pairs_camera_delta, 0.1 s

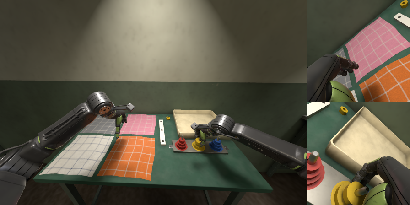R 263 218 587, 0 90 44, 3 -44 90, 36, tips 16 19 125, 24 70 125, 7 70 125, -10 43 56, -22 42 51. L -170 133 539, 0 90 43, -4 43 -90, 96, tips 15 12 123, 21 -106 124, 4 -106 125, -13 -107 122, -28 -104 102. Base. Camera 1307, 0 -90 -44

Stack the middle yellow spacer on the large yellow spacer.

R: position x=-1 y=+5 z=+2 rotation rx=+0.1 ry=+0.0 rz=+0.0 grip=-15 thumb thumb_x=+2 thumb_y=+22 thumb_z=-5 index index_x=-2 index_y=-11 index_z=-3 middle middle_x=+0 middle_y=-10 middle_z=-4 ring ring_x=+0 ring_y=+0 ring_z=+0 little little_x=+0 little_y=+0 little_z=+0 | L: position x=+0 y=+0 z=+0 rotation rx=+0.0 ry=+0.0 rz=-0.1 | base forward=+0 left=+0 turn_left=+0.0
